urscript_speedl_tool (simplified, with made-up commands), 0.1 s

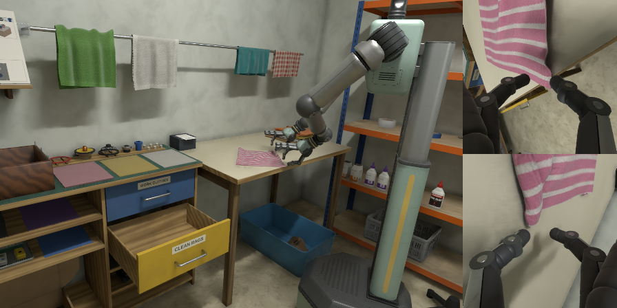R 298 488 1833, -72 69 3, -69 -72 4, 25, tips 0 -22 145, 23 102 130, 0 20 146, -23 103 129. L 327 491 1563, -70 68 19, 70 72 0, 25, tips 0 22 145, 23 -101 131, 0 -21 147, -23 -102 129. Base. Camera 1286, 2 29 96, 100 -6 0

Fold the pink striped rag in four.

right: speedl(in_tool([0.015, 0.043, -0.039, 0.18, -0.02, 0.00]), a=5)
right: rq_move(204)
right: set_thumb([0.000, 0.000, 0.000])
right: set_index([0.000, 0.000, 0.000])
right: set_middle([0.000, 0.000, 0.000])
right: set_ring([0.000, 0.000, 0.000])
left: speedl(in_tool([0.006, -0.043, -0.028, -0.19, 0.06, 0.02]), a=5)
left: rq_move(203)
left: set_thumb([0.000, 0.000, 0.000])
left: set_index([0.000, 0.000, 0.000])
left: set_middle([0.000, 0.000, 0.000])
left: set_ring([0.000, 0.000, 0.000])
set_base([0.000, 0.000, 0.00])
